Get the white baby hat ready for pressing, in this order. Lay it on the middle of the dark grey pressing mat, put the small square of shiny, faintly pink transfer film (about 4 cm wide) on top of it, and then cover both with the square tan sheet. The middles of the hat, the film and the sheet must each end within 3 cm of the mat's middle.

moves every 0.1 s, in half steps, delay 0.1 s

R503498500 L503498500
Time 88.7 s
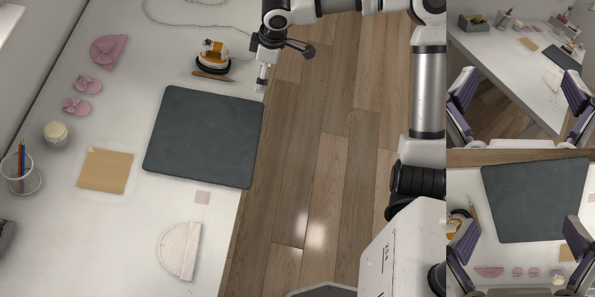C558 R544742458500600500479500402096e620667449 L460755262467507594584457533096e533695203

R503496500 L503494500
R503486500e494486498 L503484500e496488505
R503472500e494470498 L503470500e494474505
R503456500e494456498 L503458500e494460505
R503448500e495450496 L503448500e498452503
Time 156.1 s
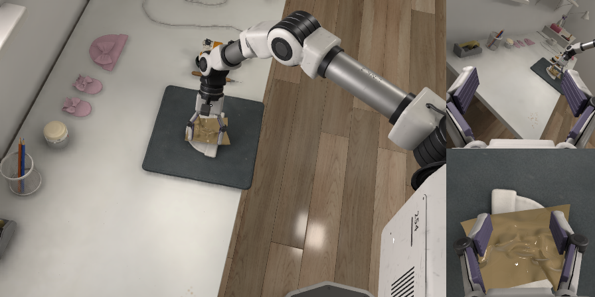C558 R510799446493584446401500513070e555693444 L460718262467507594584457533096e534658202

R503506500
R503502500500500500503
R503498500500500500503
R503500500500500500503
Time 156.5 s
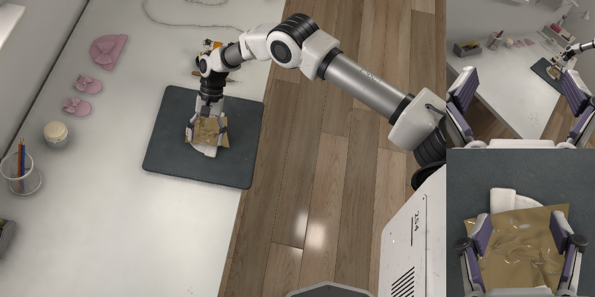C558 R510800446493584446401500513070e555695444 L460718262467507594584457533096e534658202

R503498500500500500497
hold
hold
hold
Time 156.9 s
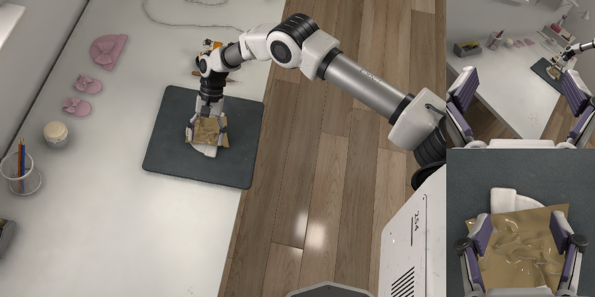C558 R510800446493584446401500513070e555694444 L460718262467507594584457533096e534658202

R500494500
R500488500
R503480500
R504474501
R503464502
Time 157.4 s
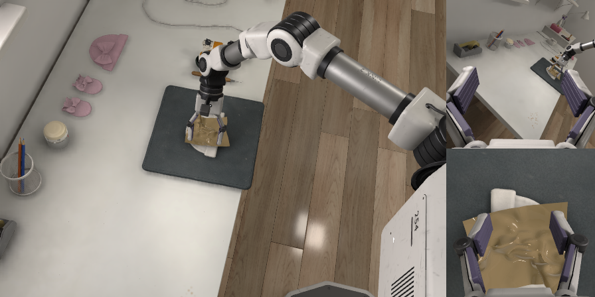C558 R510798446493584446401500513070e555693444 L460718262467507594584457533096e534658202

R503458502500500500503
R502452507500500500503
R504450511500500500500
R506450512
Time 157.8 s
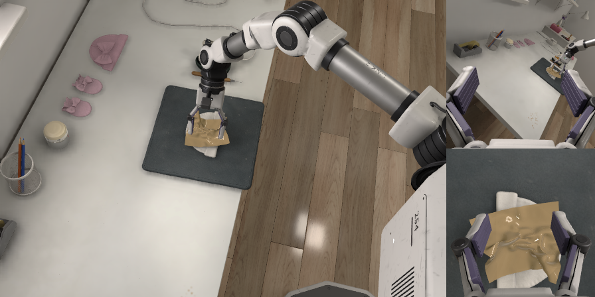C558 R510791447493584446401500513073e557686446 L460718262467507594584457533096e534658202

R506456512
R504472508
hold
hold
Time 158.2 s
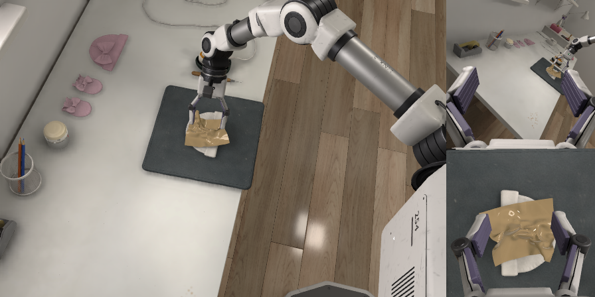C558 R510783449492584446401500513073e560680448 L460718262467507594584457533096e534658202

hold
hold
R506496509500496500472
R507492520500492500460
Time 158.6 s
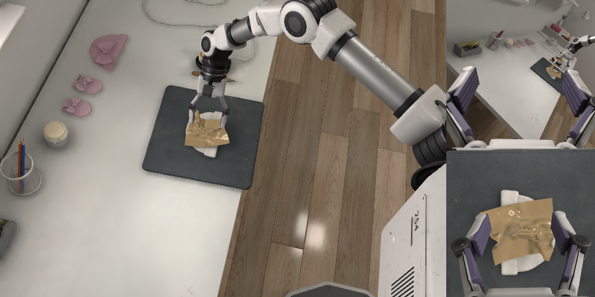C558 R510782449493584446401500513073e560680448 L460718262467507594584457533096e534658202

R507492533500490500460
R509498537500490500462
R509508537
R509516532
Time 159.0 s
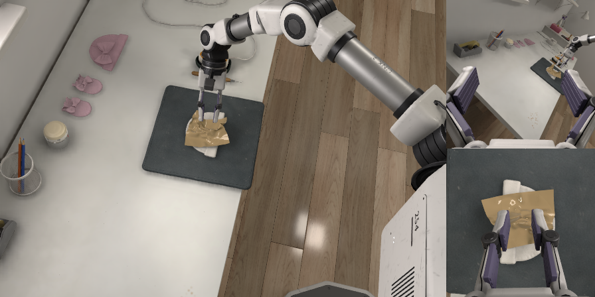C558 R511781455496584446400500507021e560683449 L460718262467507594584457533096e534658202

R506526522
R506534512
R505538506
R503538502500500500504
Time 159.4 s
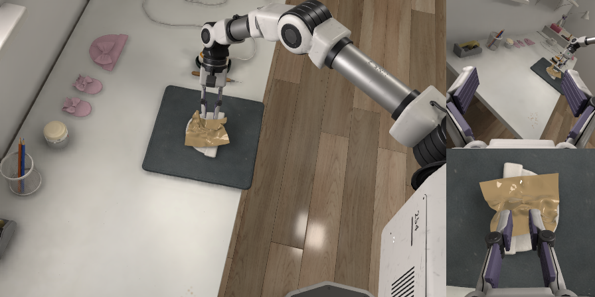C558 R512786460497584445400500506020e560690449 L460718262467507594584457533096e534658202

R503532500
R503528500500500500510
R503520500
R503514500502500501508
